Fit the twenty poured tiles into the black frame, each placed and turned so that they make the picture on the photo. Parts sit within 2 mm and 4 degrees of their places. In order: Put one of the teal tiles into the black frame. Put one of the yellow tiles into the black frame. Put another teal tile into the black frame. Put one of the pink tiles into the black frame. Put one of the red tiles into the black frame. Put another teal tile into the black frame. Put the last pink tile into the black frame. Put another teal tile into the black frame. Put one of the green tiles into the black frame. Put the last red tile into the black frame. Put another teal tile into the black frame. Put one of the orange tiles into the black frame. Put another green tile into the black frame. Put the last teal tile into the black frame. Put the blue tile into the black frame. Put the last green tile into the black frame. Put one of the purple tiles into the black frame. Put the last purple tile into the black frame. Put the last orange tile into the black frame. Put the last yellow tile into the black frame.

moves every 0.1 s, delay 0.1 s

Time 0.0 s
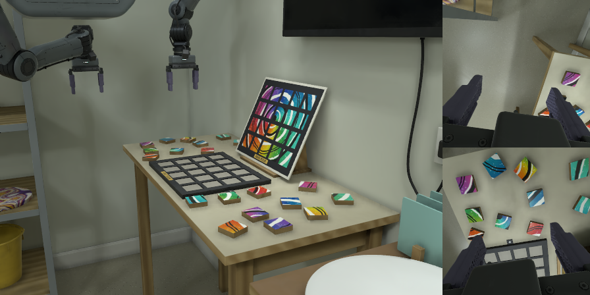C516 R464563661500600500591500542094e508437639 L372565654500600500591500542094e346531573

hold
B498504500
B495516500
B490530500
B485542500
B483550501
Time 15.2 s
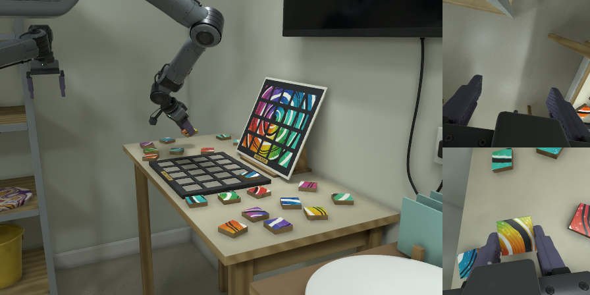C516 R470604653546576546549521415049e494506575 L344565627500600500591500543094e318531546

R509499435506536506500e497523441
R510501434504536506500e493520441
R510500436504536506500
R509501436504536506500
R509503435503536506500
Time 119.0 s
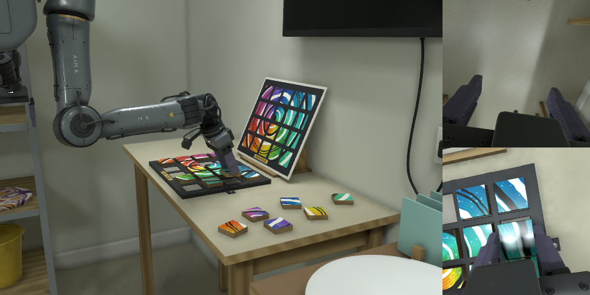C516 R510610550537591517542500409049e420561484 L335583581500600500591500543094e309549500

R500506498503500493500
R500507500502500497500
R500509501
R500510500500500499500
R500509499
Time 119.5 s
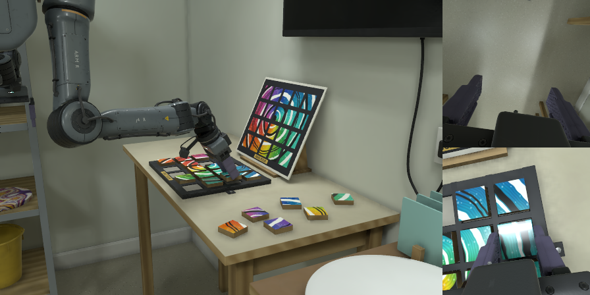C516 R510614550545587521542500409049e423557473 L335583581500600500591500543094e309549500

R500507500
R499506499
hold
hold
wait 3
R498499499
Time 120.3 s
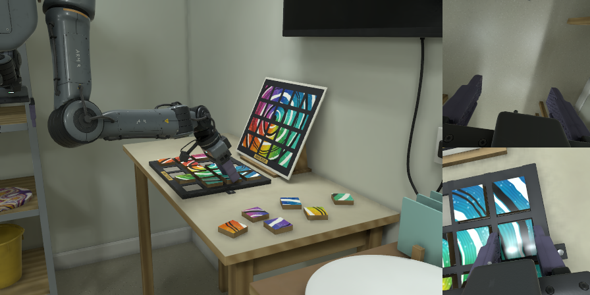C516 R510616550546586521542500409049e423557473 L335583581500600500591500543094e309549500

R498493499
R500488500
R501487500
R500491500
R500496500
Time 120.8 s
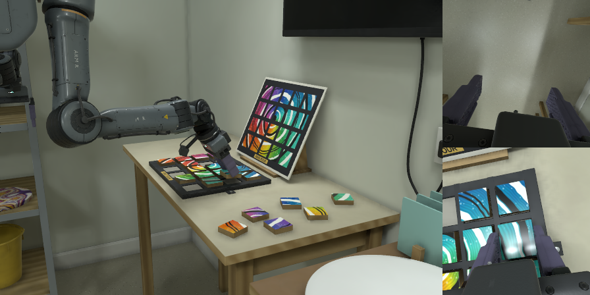C516 R510611550546586521542500409049e422558474 L335583581500600500591500543094e309549500

R500498500
hold
hold
hold
R503498492501506499500
R508495481501514498500e504495487
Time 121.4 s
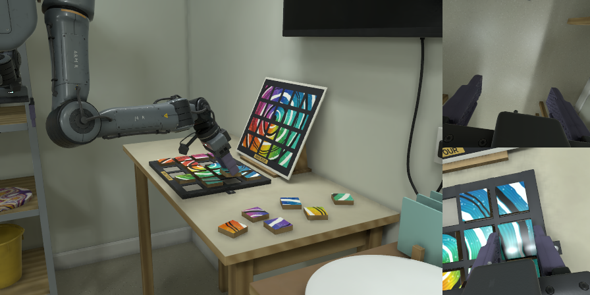C516 R510610550546586521542500409049e422558474 L335583581500600500591500543094e309549500

R513493468501523497500e511490479
R518492459501530495500e520487476
R519495457500532494500
R517499459499530495500
R513501469499523496500
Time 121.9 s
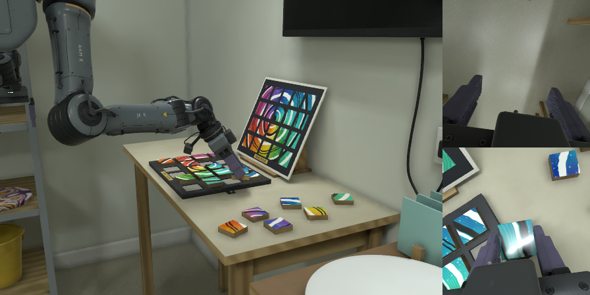C516 R518607532557582499498500400049e429552464 L335583581500600500591500543094e309549500

R508502481499514497500
R503501491499507499500
R501500498
hold
hold
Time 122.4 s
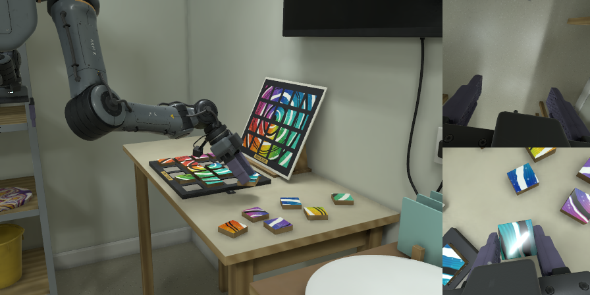C516 R522607523558580484474500403049e438549462 L335583581500600500591500543094e309549500

R500513500
R500524500
R499523501
R499517500
R500511500
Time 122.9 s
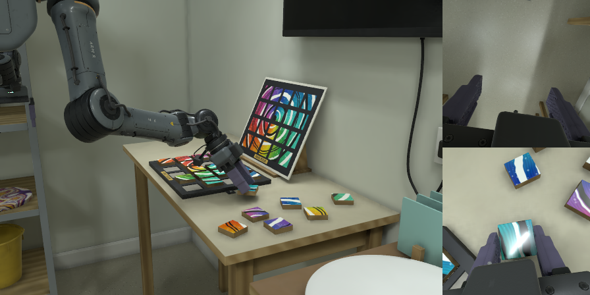C516 R522615523558580484474500404049e437551464 L335583581500600500591500543094e309549500

R500507500
hold
hold
hold
R500500500
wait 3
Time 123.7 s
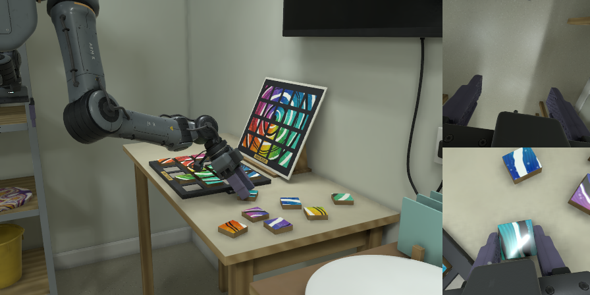C516 R522618523558580484474500403049e436552465 L335583581500600500591500543094e309549500

R500500500500500500510
R500500500500500500508
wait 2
R500497500
R500488500
R500481501501500503500
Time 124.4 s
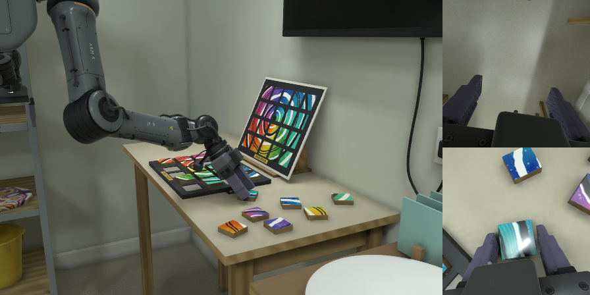C516 R522618523558580484474500403057e436552465 L335583581500600500591500543094e309549500

R499482502503500509500
R498486502504500515505
R496493501505500519500
R496498500506500521500
R496500499505500518500
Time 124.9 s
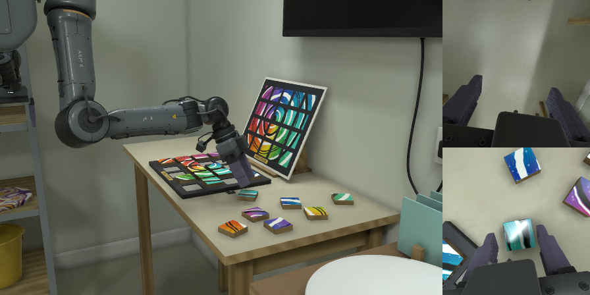C516 R521610524540591489474500403057e425559478 L335583581500600500591500543094e309549500

R498500499503501513500
R499500499501501507500
hold
R500500499500500500500
hold
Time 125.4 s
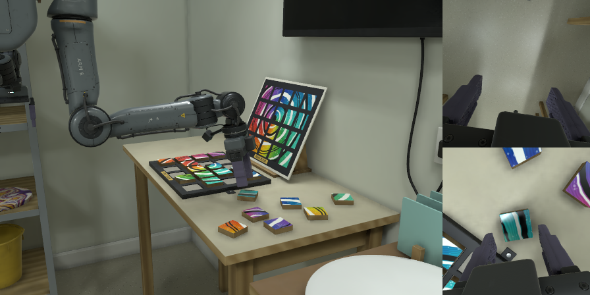C516 R519610524520598494474500403062e423563495 L335583581500600500591500543094e309549500

hold
hold
R501511500
R502521500
R503521500
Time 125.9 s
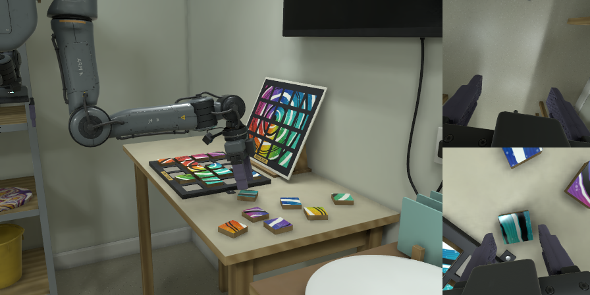C516 R520615523520598494474500403062e424563496 L335583581500600500591500543094e309549500

R503516500500500500482
R502509499
R501504499
hold
hold
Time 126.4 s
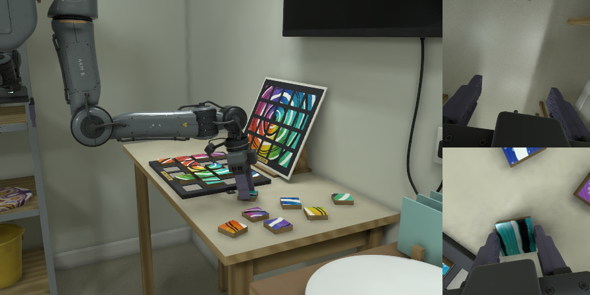C516 R521619523520598494474500403049e424563496 L335583581500600500591500543094e309549500

hold
hold
R500490500500500500494
R499480502500499500500
R497478509500494500500
R493481518500487500500
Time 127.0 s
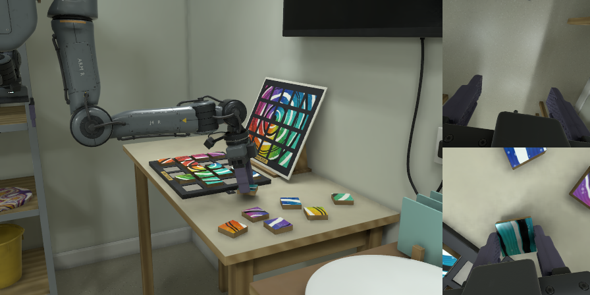C516 R520614524520598495476500403049e424563496 L335583581500600500591500543094e309549500

R487486531500477500500
R483492541500469500500
R483498543500468500500
R485502539500471500500
R489503528500479500500
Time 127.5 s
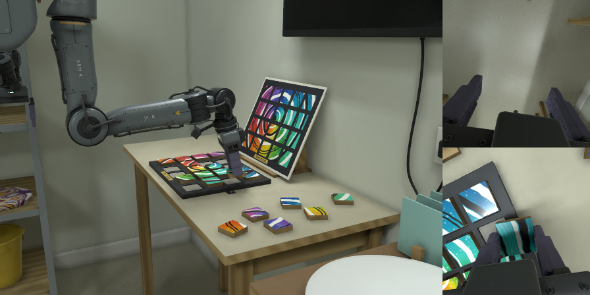C516 R512609545520598506530499405049e420564502 L335583581500600500591500543094e309549500

R493503518501487500500
R497502508501494501500
R499501502500498501500
hold
R500500500
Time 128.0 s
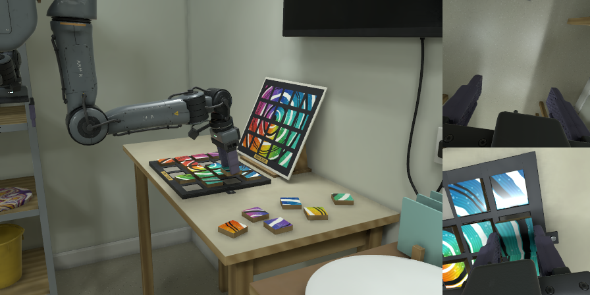C516 R510610550519598509542500409049e419564505 L335583581500600500591500543094e309549500

R500501500
R500506500
R501512500
R501513500
R500511500
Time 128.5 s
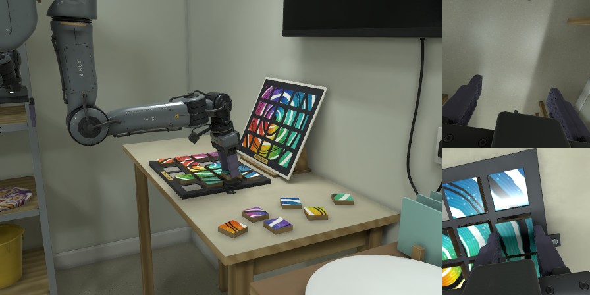C516 R510614550518598509542500409049e419564504 L335583581500600500591500543094e309549500

R500509500
R500507500
hold
R500501500
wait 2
R500501500500500500510
R500501500500500500505
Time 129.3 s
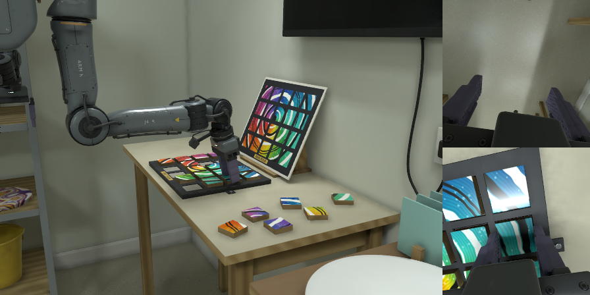C516 R510617550519598509542500409049e420564503 L335583581500600500591500543094e309549500

hold
hold
R500495500
R500485500
R503481496500501500500
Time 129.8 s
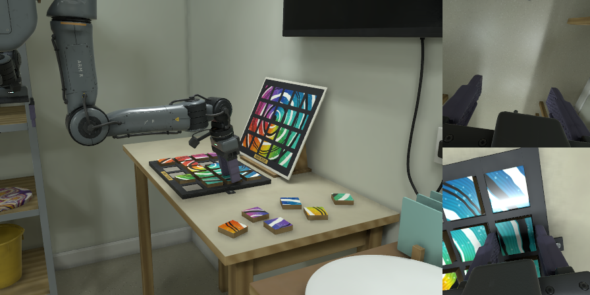C516 R510614550519598509542500409054e419564504 L335583581500600500591500543094e309549500

R509485490500503501500
R518490480499506503508
R527493470498508504500
R535495462498510505500
R539497457498512506500
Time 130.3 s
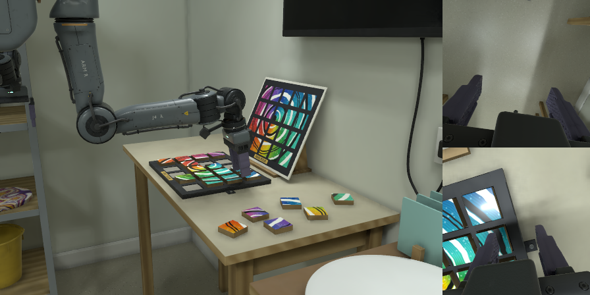C516 R520609539515599505533500405054e424563507 L335583581500600500591500543094e309549500

R541499455498513506500
R541502453498514506500
R538503457499513506500
R533504463499510505500
R525504472499508504500
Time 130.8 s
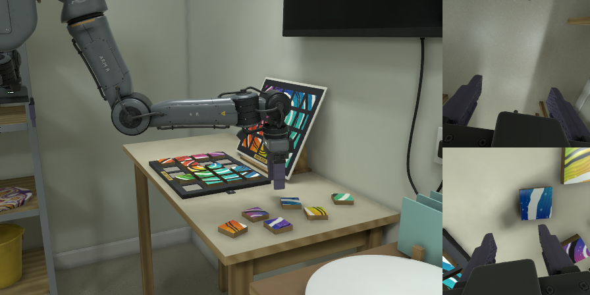C516 R542610515503600501508500400062e447558508 L335583581500600500591500543094e309549500

R516503481500506502500
R509501490500503501500
hold
hold
hold
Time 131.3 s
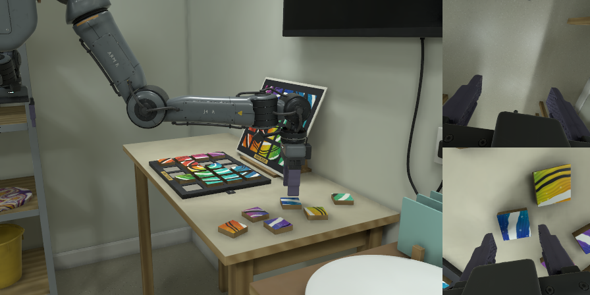C516 R548610508500600500501500400062e458553505 L335583581500600500591500543094e309549500

hold
R501511501
R501521502
R500521501500501500500
R500516500500501500482
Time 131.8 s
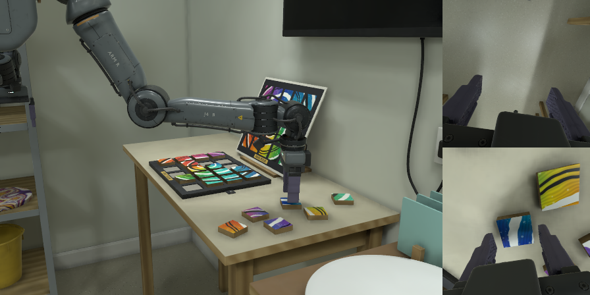C516 R548616509500600500501500400062e458553505 L335583581500600500591500543094e309549500

R500510500
R500504500
R500501500
hold
hold
R500500500500500500494
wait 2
R500490500
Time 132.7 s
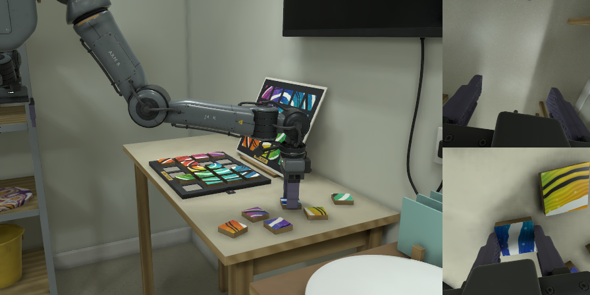C516 R549620509500600500500500400049e459553505 L335583581500600500591500543094e309549500

R499480501
R496479509500503500500
R491483519500508500500
R485488531500513500500
R481492541500517500500
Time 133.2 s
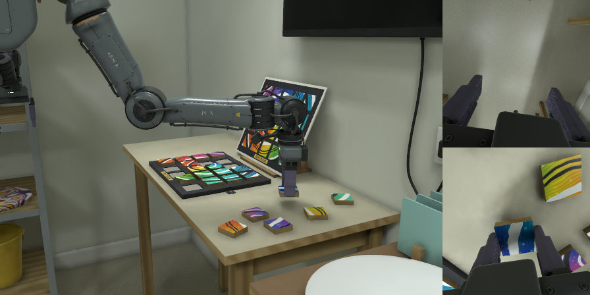C516 R546611514500600500492500400049e454555508 L335583581500600500591500543094e309549500

R476495550500521500500
R474496555500524500500
R473498557500524501500
R474500557501524501500
R474500557501524500500
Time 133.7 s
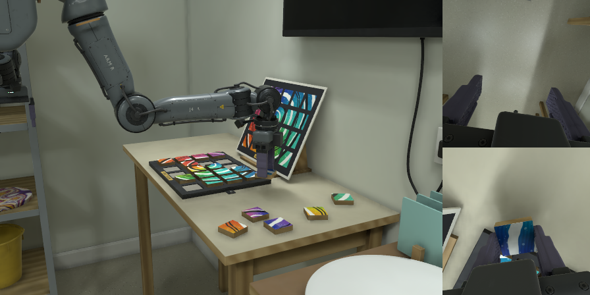C516 R533609540500600499455499411049e447558513 L335583581500600500591500543094e309549500

R473501557500524500500
R473502557500524500500
R475503556501523500500
R477503550501520500500
R481502541500517500500
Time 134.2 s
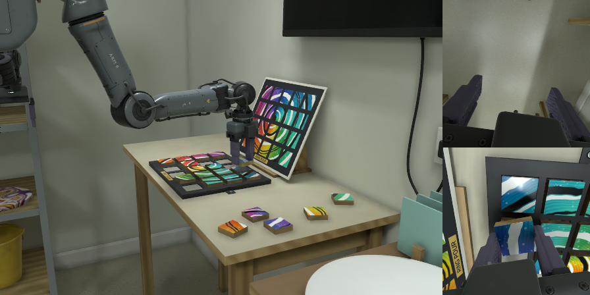C516 R518610572500600500420500440049e445557521 L335583581500600500591500543094e309549500

R487502528500512500500
R492501517500508500500
R496501507
R499500502
hold
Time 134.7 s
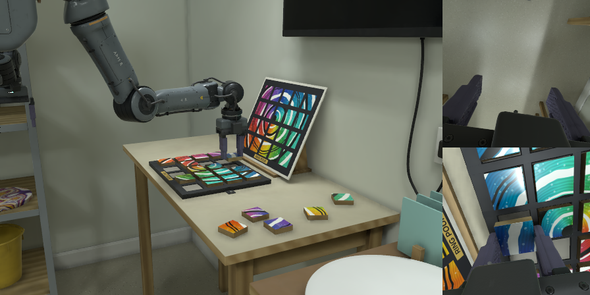C516 R511611586500600499409500458049e445555528 L335583581500600500591500543094e309549500

hold
R500500500
R500501500
R500507500
R499512501e494502502
R499513501e494502502
R500512499501500500500
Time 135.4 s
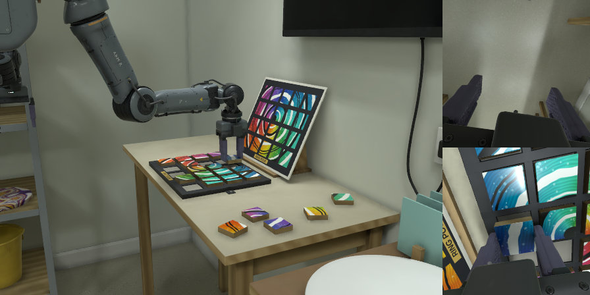C516 R511613586500600500409500458049e444556529 L335583581500600500591500543094e309549500

R501509500
R500507500
R500503500
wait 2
R500501500500500500510
R500501500500500500505
hold
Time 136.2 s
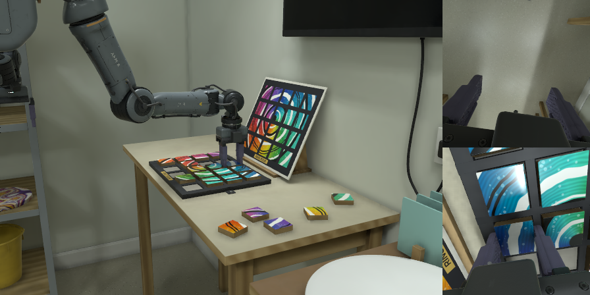C516 R511618586500600500409500458049e443556530 L335583581500600500591500543094e309549500

hold
hold
hold
hold
R500500500
R500495500
